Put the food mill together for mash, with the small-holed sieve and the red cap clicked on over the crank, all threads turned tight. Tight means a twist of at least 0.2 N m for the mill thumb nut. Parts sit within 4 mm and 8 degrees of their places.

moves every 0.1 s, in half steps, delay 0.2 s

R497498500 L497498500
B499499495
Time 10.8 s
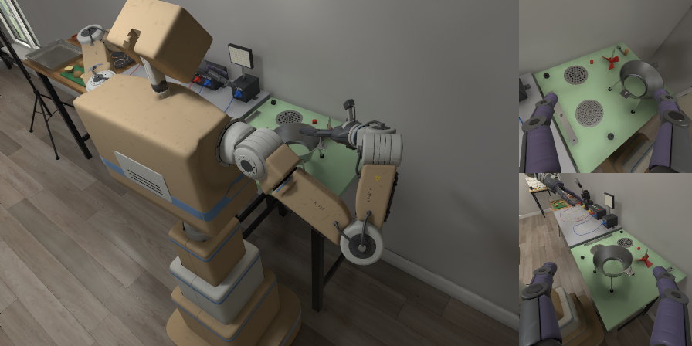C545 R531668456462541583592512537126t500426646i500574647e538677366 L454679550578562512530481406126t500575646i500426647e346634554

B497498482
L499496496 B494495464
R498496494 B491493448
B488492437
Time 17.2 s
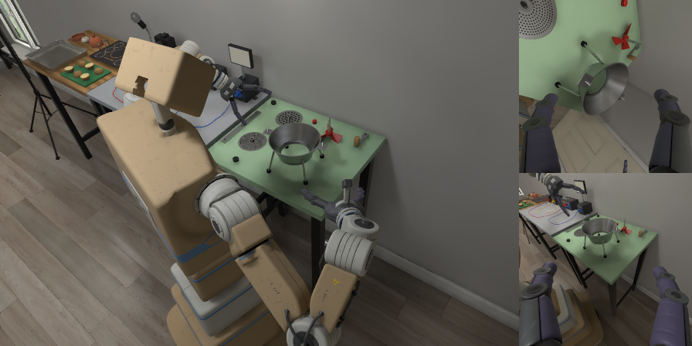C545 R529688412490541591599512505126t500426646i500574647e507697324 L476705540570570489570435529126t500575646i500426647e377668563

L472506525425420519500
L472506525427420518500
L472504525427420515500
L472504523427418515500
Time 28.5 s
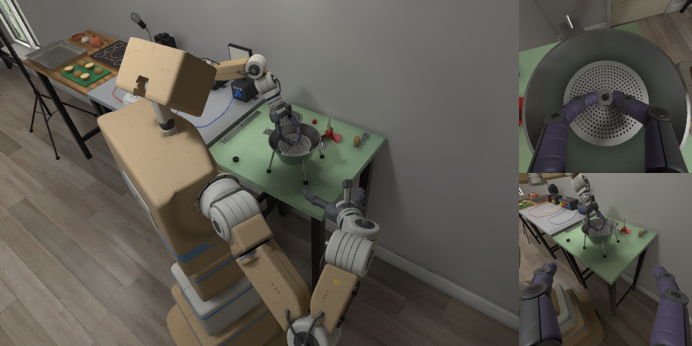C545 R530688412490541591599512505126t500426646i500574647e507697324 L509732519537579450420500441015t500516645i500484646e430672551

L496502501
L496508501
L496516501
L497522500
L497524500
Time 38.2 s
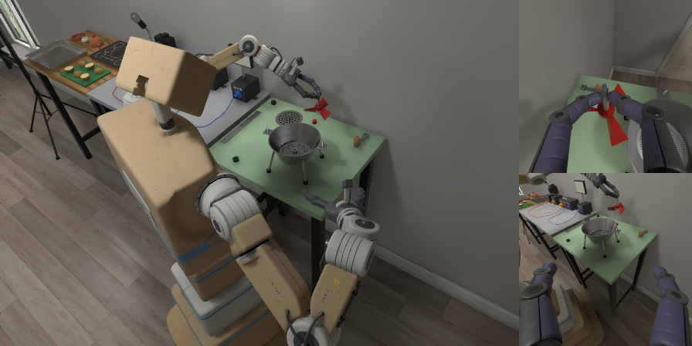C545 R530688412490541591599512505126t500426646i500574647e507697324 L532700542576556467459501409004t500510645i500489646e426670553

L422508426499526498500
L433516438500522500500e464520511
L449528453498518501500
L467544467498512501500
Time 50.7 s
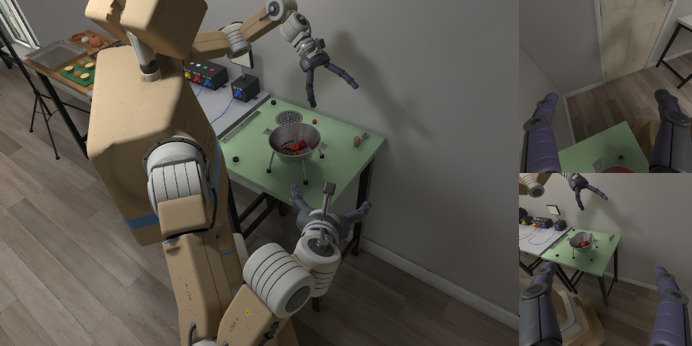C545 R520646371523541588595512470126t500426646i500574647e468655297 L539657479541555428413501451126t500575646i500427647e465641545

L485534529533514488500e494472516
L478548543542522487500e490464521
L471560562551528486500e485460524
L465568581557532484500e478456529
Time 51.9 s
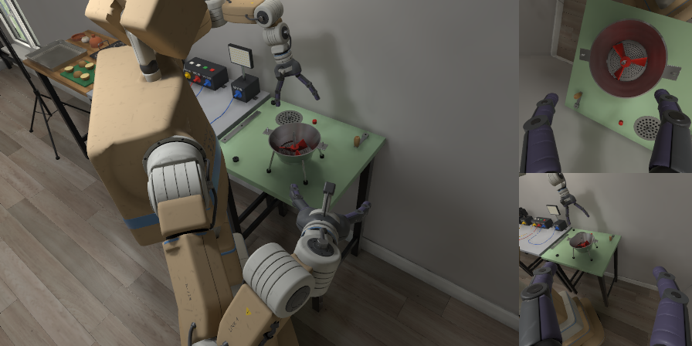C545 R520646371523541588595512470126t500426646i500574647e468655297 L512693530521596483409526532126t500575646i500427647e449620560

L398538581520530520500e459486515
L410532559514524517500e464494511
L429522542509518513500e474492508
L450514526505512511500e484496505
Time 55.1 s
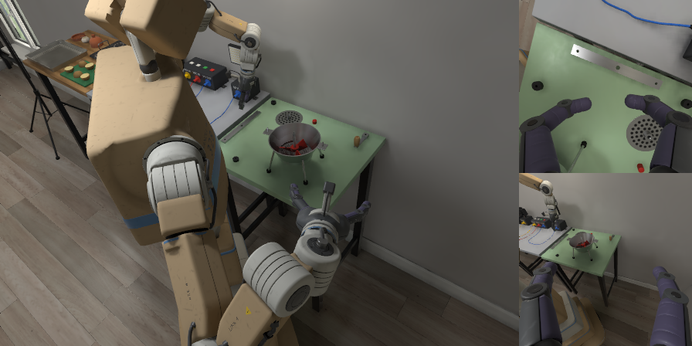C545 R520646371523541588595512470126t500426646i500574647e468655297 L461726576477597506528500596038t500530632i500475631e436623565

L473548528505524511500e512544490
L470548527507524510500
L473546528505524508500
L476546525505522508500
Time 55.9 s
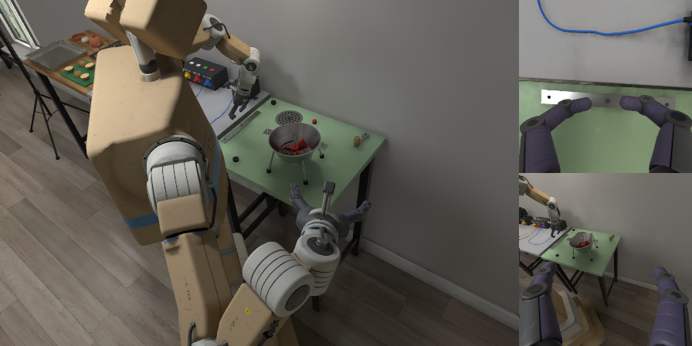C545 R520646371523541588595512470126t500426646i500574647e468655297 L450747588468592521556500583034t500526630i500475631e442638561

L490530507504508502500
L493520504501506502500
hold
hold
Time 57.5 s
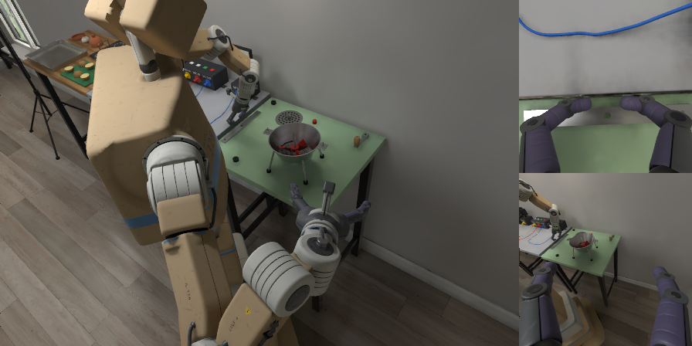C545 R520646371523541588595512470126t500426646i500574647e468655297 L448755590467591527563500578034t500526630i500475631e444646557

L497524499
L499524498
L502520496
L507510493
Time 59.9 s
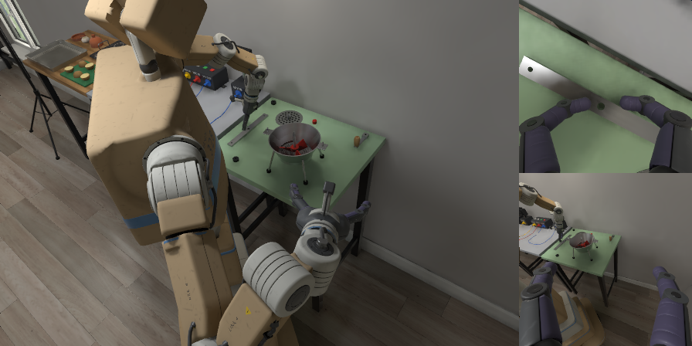C545 R520646371523541588595512470126t500426646i500574647e468655297 L459757581473596503512500599034t500526630i500475631e450652552

L502494496502462489500
L502496496502462489500
L502496496502462489500
L504496495502462489500
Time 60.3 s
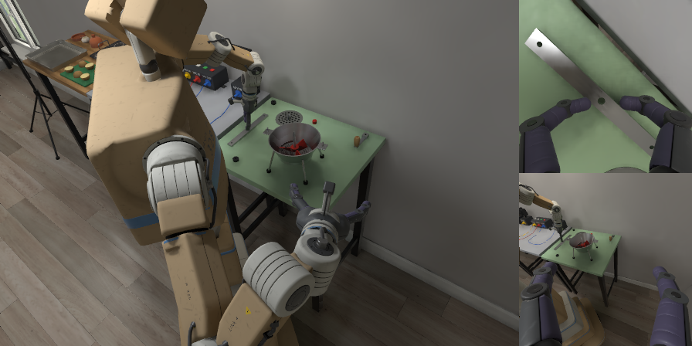C545 R520646371523541588595512470126t500426646i500574647e468655297 L460757581480598497484499599034t500526630i500475631e446651554

L503496493503462491500
L502496496503462491500
L502496496503462491500
L502494496505462489500
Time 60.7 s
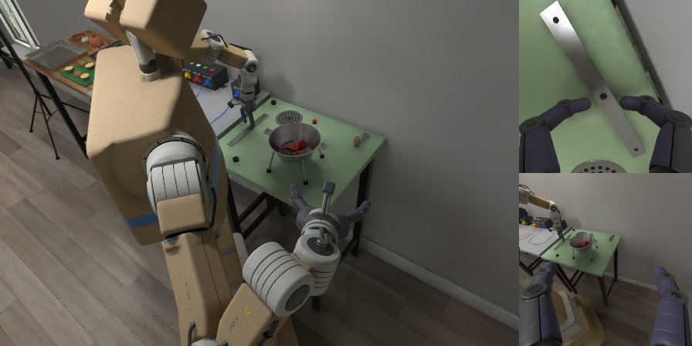C545 R520646371523541588595512470126t500426646i500574647e468655297 L461756580488599495458499591034t500526630i500475631e439650557

L502494496506464491500
L502496496506464491500
L504496495506466491500
L502496496506472494500
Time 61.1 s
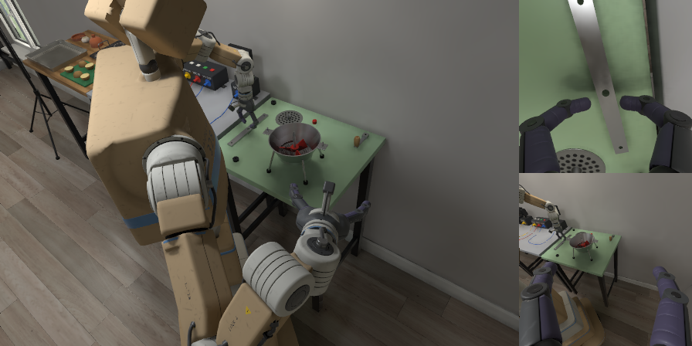C545 R520646371523541588595512470126t500426646i500574647e468655297 L462756579496600497435499576034t500526630i500475631e432648560

L501496497502480496500
L499498498501490497500
hold
hold
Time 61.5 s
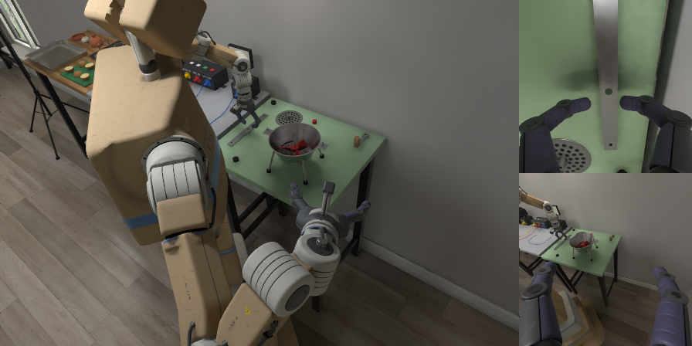C545 R520646371523541588595512470126t500426646i500574647e468655297 L463756579500600500422500563034t500526630i500475631e428648561

hold
L497502499
L496506501
L494514499501502502500
L494520499
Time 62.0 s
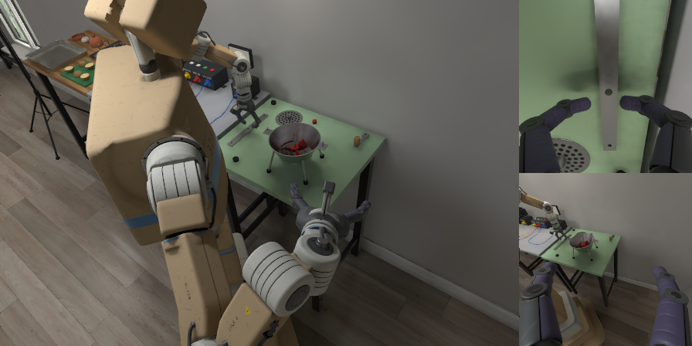C545 R520646371523541588595512470126t500426646i500574647e468655297 L463757579500600499422500563034t500526630i500475631e428648561

L496522501
L497518499
L496514498
L498508497
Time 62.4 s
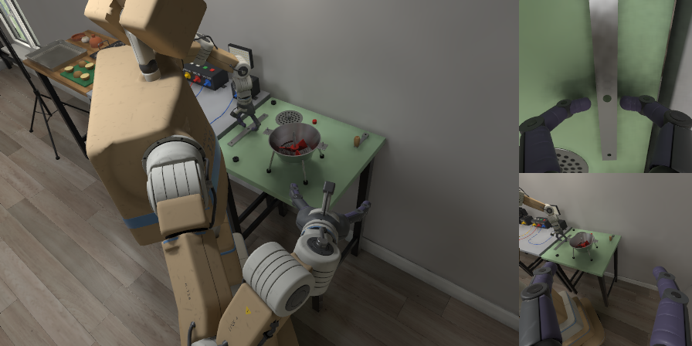C545 R520646371523541588595512470126t500426646i500574647e468655297 L462761579499600500423500563034t500526630i500475631e430651559

L497502499
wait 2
Lt500495500i500505500
L499498498501500497500
hold
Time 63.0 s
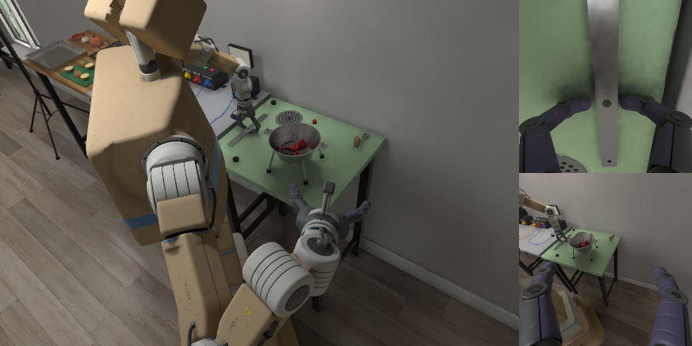C545 R520646371523541588595512470126t500426646i500574647e468655297 L462763579499600500423500563034t500526630i500475630e431653558

Lt500502500i500505500
Li500505500
Li500505500
Lt500497499i500505498
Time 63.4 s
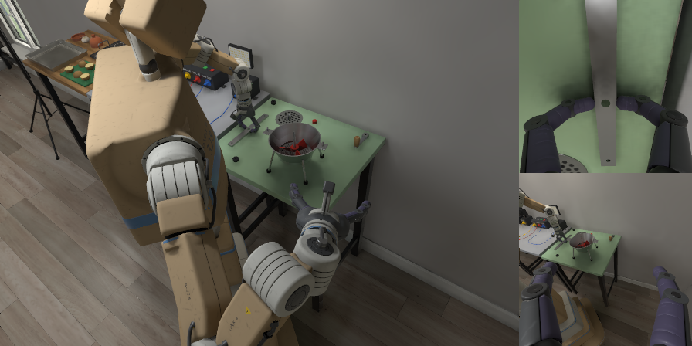C545 R520646371523541588595512470126t500426646i500574647e468655297 L462763579501600500423500563025t500521630i500480630e430653559

Lt500489495i500514491
Lt500482491i500523484
Lt500482490i500524483
Lt500481490i500526483
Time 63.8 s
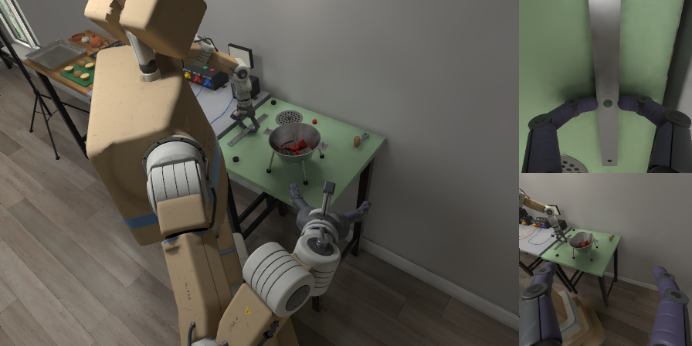C545 R520646371523541588595512470126t500426646i500574647e468655297 L462763579501600500423500563022t500522629i500484630e430653559

hold
Li500527482
hold
hold
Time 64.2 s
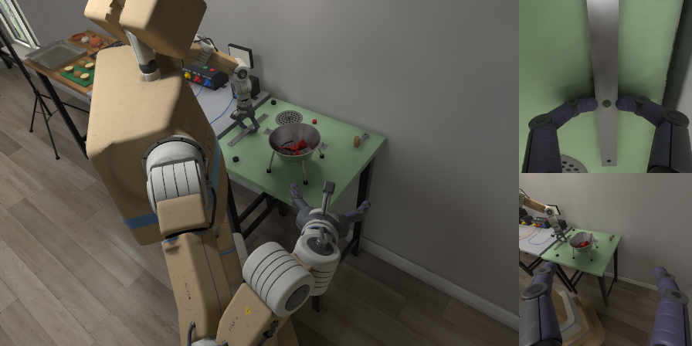C545 R520646371523541588595512470126t500426646i500574647e468655297 L462763579501600500423500563020t500520630i500483630e430653559

Le508494502
Le515488505
Le518486505
Le517486503
hold
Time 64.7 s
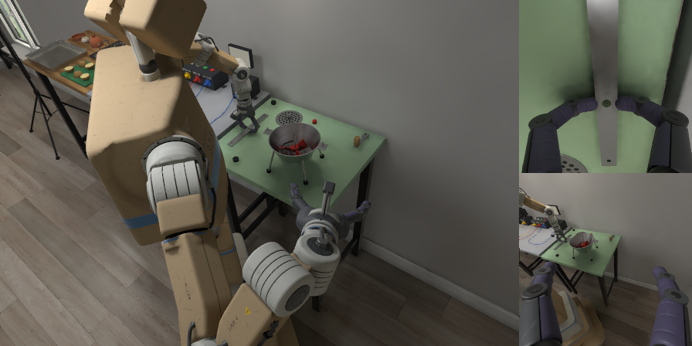C545 R520646371523541588595512470126t500426646i500574647e468655297 L462763579500600500423500563020t500520630i500483630e431651559

Le518488502
Le523482502
hold
hold
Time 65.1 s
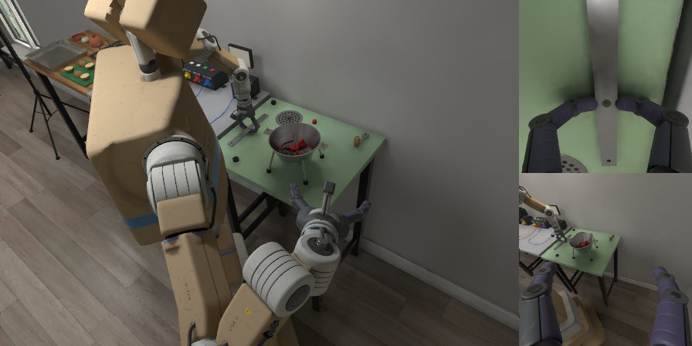C545 R520646371523541588595512470126t500426646i500574647e468655297 L462763579501600500423500563020t500520630i500483630e434648560

L497498499
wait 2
L497494499
L497486499
L501470497500502500500
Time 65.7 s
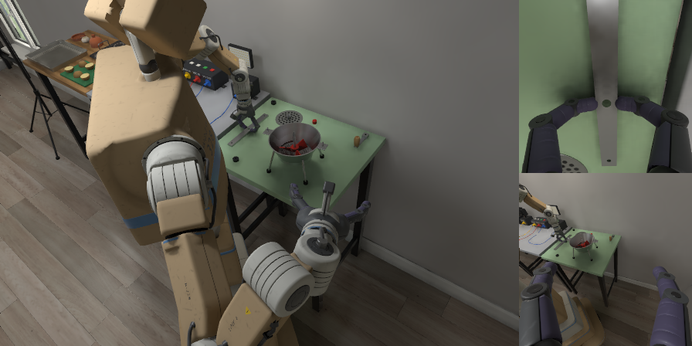C545 R520646371523541588595512470126t500426646i500574647e468655297 L462763579501600500423500563020t500520630i500483630e435647560

L503456493500504500500
L508436487500506500500
L514420481500508500500
L518404473500512500500
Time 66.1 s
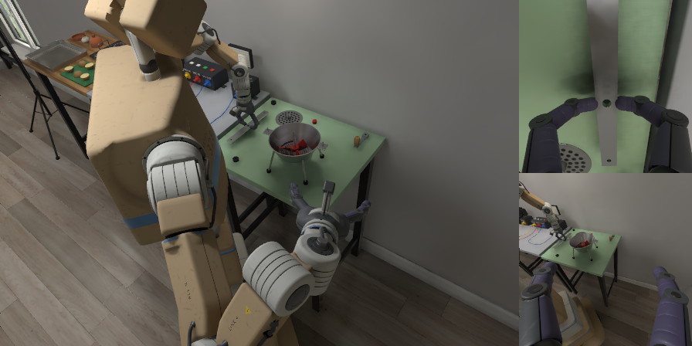C545 R520646371523541588595512470126t500426646i500574647e468655297 L463757578500600500424500565020t500520630i500483630e433643562

L521398470500514500500
L522394469500516500500
L524394467498516501500
L525406465499518503500
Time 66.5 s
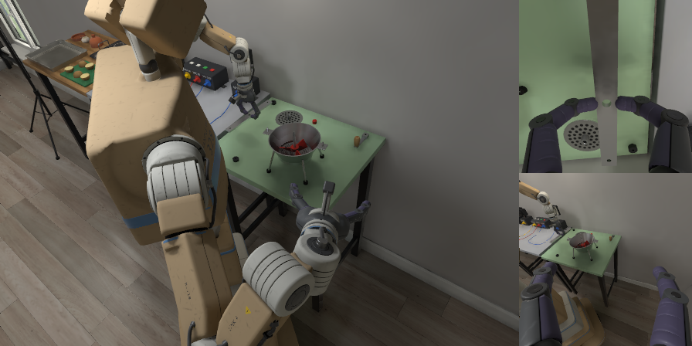C545 R520646371523541588595512470126t500426646i500574647e468655297 L467737573501600501430500571020t500520630i500483630e427632566

L527418461499520503500e513470501
L532440457498524501500e525476498
L536456453498530501500
L537478447500534500500
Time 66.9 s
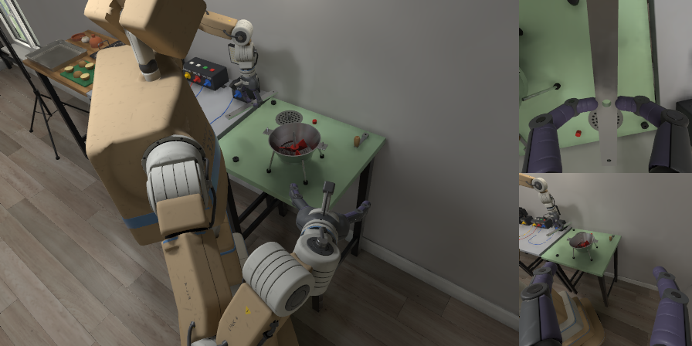C545 R520646371523541588595512470126t500426646i500574647e468655297 L472719566500600501440500580020t500520630i500483630e425624567

L540490445500536500500
L541496442500538500500
L542496444500540500500
L541496442500540500500
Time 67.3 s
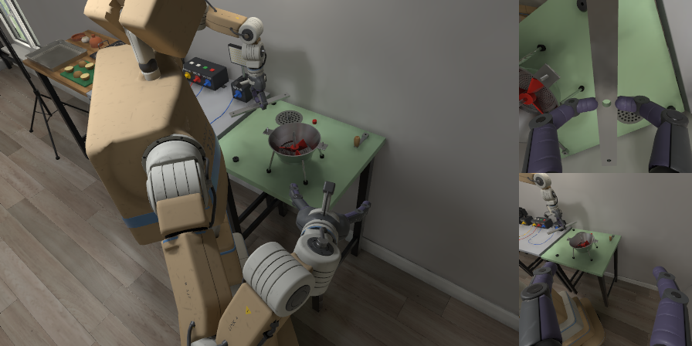C545 R520646371523541588595512470126t500426646i500574647e468655297 L480716557500600501458500591020t500520630i500483630e433622566

L541496442498538501500
L542496444497538499500e561494477
L544496443499540498500
L542496444500540500500
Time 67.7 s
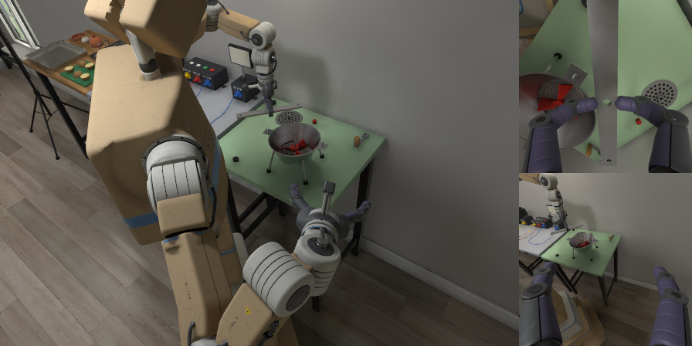C545 R520646371523541588595512470126t500426646i500574647e468655297 L489716543500600500489500599020t500520630i500483630e444623562

L540496445500538500500
L540498445500538500500
L539498446499538498500
L539500446499536498500
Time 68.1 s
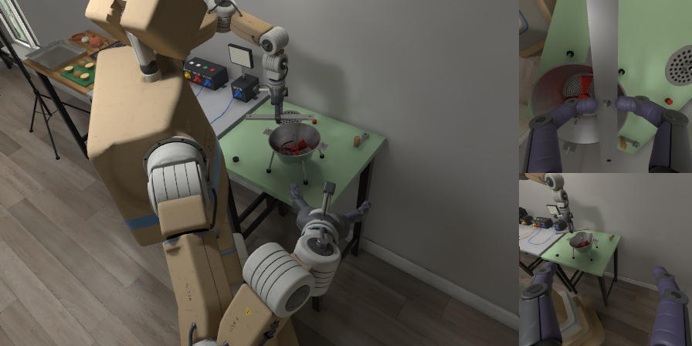C545 R520646371523541588595512470126t500426646i500574647e469655297 L498716533500600500514500599020t500520630i500483630e456622556

L535502451500534500500
L529504460500528500500
L522506471501520497500
L512508482501514497500
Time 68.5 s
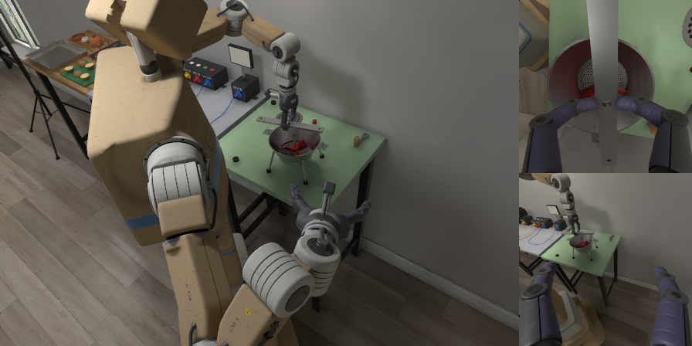C545 R520646371523541588595512470126t500426646i500574647e468655297 L506716522500600500539500592020t500520630i500483630e466623548

L504506492
L499502498500502500500
hold
hold
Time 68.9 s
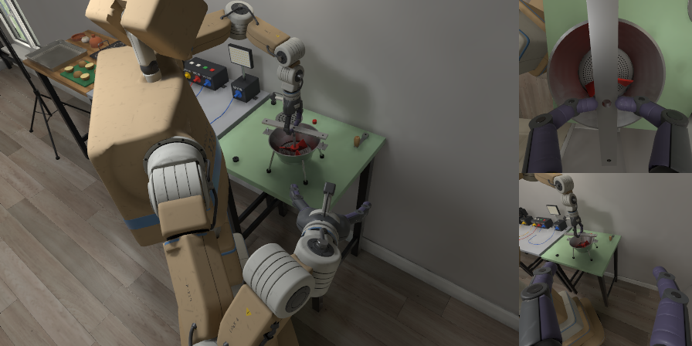C545 R520646371523541588595512470126t500426646i500574647e468655297 L510718517500600500549499587020t500520630i500483630e470624544

hold
hold
hold
L497498502
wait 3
L497498502
L497502502
L497506502498500501500
L497510502
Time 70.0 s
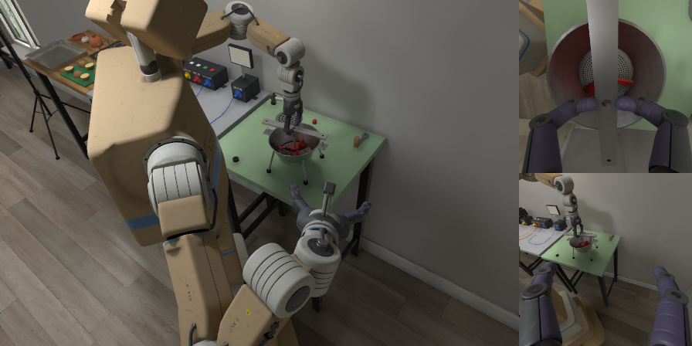C545 R520646371523541588595512470126t500426646i500574647e468655297 L510719518500600500549499587020t500520630i500483630e470624544

L497514502
L498518501499500498500
L497516499
L496514501
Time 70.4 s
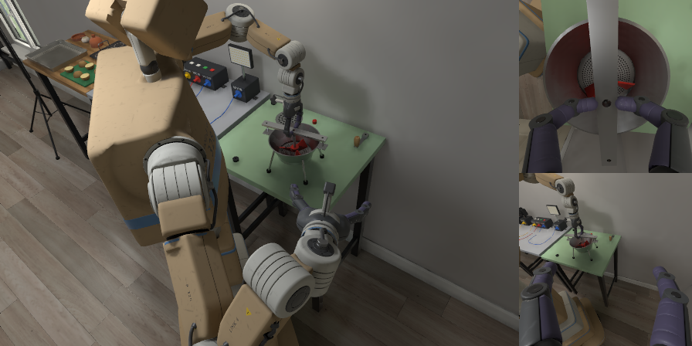C545 R521646371523541588595512470126t500426646i500574647e468655297 L510722518500600500549500587020t500520630i500483630e470625544

L497510499
L498506501
hold
hold
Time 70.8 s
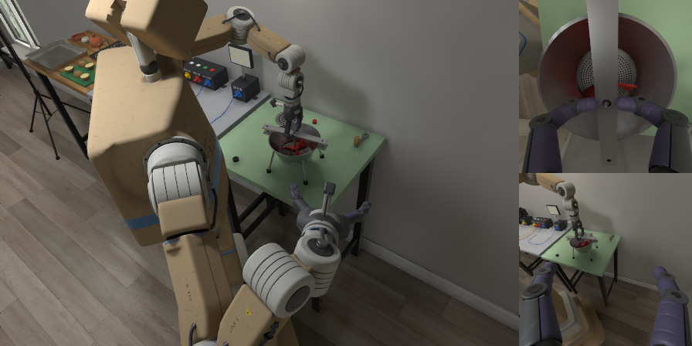C545 R520646371523541588595512470126t500426646i500574647e468655297 L510725518500600499549501587020t500520630i500483630e470628543

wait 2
L496498501
L496502501
L496506501
L496512501
L497514502
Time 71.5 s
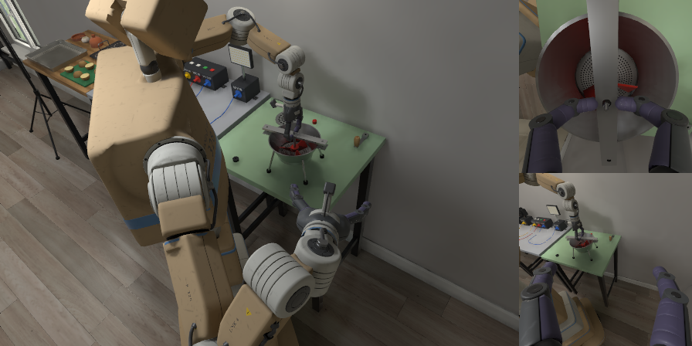C545 R521646371523541588595512470126t500426646i500574647e468655297 L510726518500600499549501587020t500520630i500483630e470628543

L497510502
L497506502
L497502502
hold
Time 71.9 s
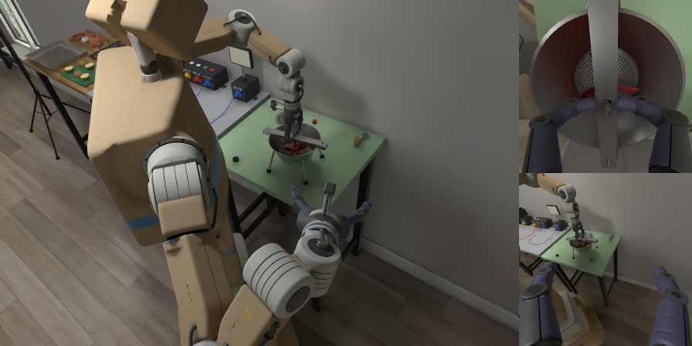C545 R521646371523541588595512470126t500426646i500574647e468655297 L510728518500600499549501587020t500520630i500483630e471630543

hold
Lt500490495i500515492
Lt500499500i500501500
Lt500502500i500498500
Lt500504500i500496500
Lt500507501i500493500
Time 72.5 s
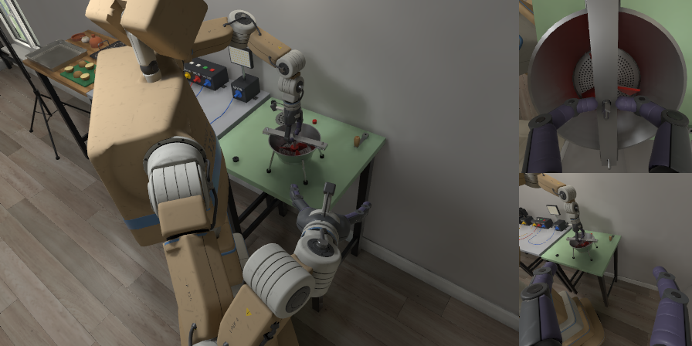C545 R520646371523541588595512470126t500426646i500574647e468655297 L510729518500600499549500587022t500521630i500482631e471630542

Lt500506500i500492500
Lt500502500i500495500
Li500498500
hold
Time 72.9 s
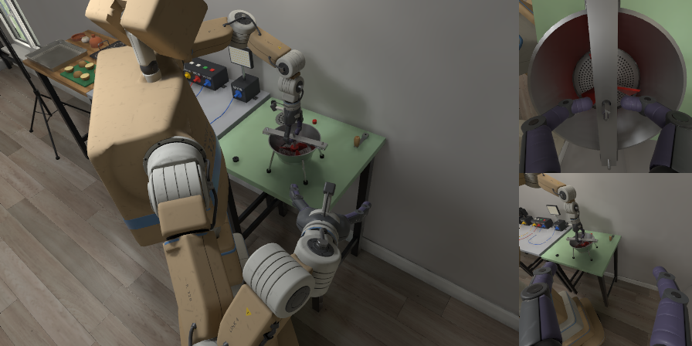C545 R520646371523541588595512470126t500426646i500574647e468655297 L510729518500600499549501587034t500527631i500477631e471630543

Lt500499500
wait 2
L498492501
L498482501
L494468502500498500500
L485454503500496500500e492466513
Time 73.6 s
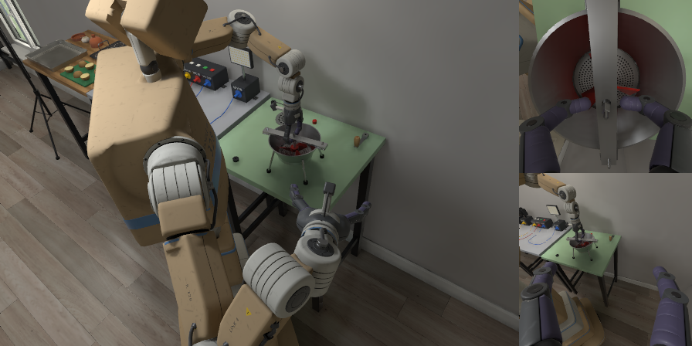C545 R520646371523541588595512470126t500426646i500574647e468655297 L510729518500600499549501587035t500526630i500474631e471630543

L468448506500490500500e484466523
L450448511500482500500
L427460517500476500500
L408474520498468501500
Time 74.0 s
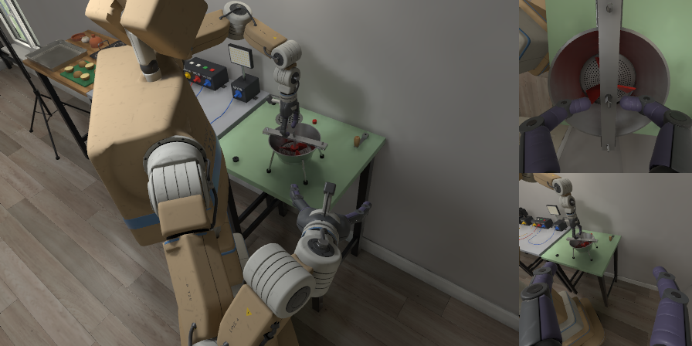C545 R521646371523541588595512470126t500426646i500574647e468655297 L507721518500600500546500589035t500526630i500474631e468625546

L394488522499462503500
L388494523499460503500
L393500523500462500500
L393508523500460500500
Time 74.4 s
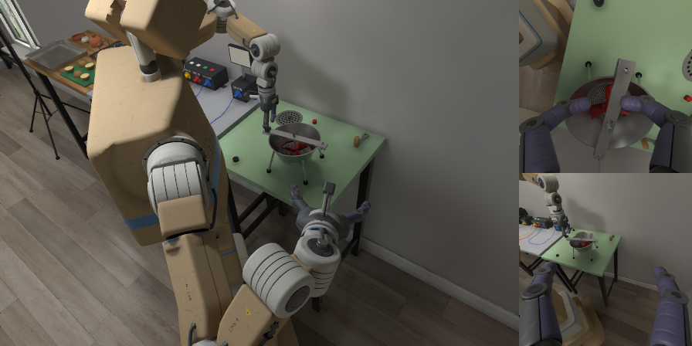C545 R520646371523541589595512470126t500426646i500574647e468655297 L489715522501600500526500597035t500526630i500474631e456623556

L404522518499462503500
L417540516499460503500e443518516
L431562515499460503500e454524511
L444582510500460500500
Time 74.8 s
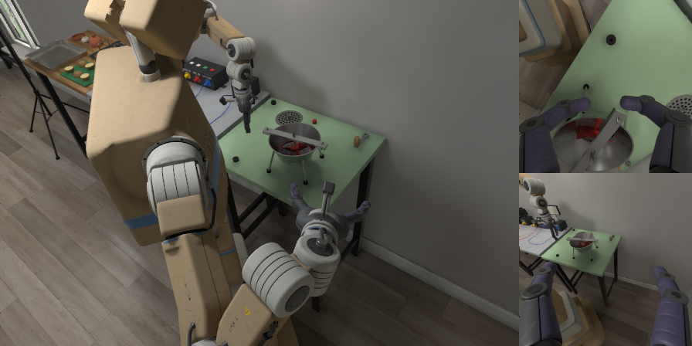C545 R520646371523541588595512470126t500426646i500574647e468655297 L466718527500600500494500600035t500526630i500474631e439625564

L451594509500462500500
L458596509500464500500
L465590509499468498500
L471580507501472497500
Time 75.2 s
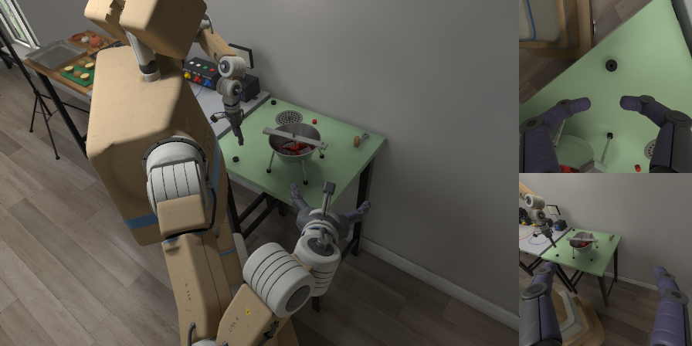C545 R520646371523541588595512470126t500426646i500574647e469655297 L455736529499600500467500594035t500526630i500474631e431632565

L479564504501480497500
L487550502500486500500
L493528500500492500500
L497512499
